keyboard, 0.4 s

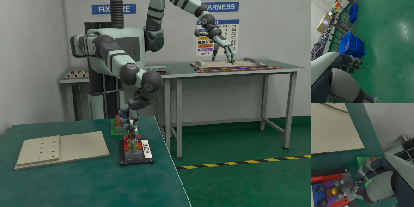R -93 355 941, -1 100 0, -68 0 73, 10, tips 13 29 104, 20 54 105, 5 50 105, -9 34 55. L 310 180 1356, 0 100 0, -66 0 75, 81, tips 13 10 103, 18 -89 104, 3 -89 105, -11 -90 102. Base. Camera 416, -1 27 96, 100 3 0

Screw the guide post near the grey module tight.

R> f1 w1 e31 x2 thumb 0 2 0 index 0 -1 0 L> d1
